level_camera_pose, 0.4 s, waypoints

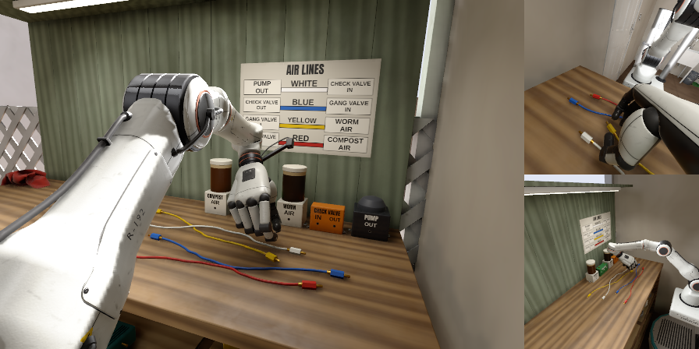R 44 278 639, 35 93 -7, -19 0 -98, 18, tips 24 38 155, 24 95 156, 9 62 105, -14 57 94, -30 55 85. Base. Camera 329, 1 19 98, 100 -4 0
R511570410535593493481500402018t500500500i500500500m500500500r500500500l500500500 B500500500

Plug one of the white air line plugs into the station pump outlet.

R515569415536593496490499400019
